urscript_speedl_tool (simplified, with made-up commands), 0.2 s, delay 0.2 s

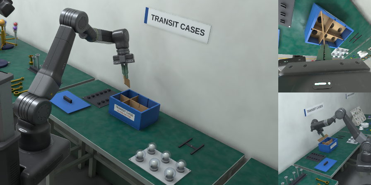R 4 711 1634, 21 89 -40, 96 -26 -9, 2. Base. Camera 1729, 5 44 90, 99 -11 0

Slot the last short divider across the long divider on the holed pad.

speedl(in_tool([-0.085, 0.131, 0.107, 0.49, 0.53, 0.83]), a=5)
rq_move(255)
set_base([0.000, 0.000, 0.00])
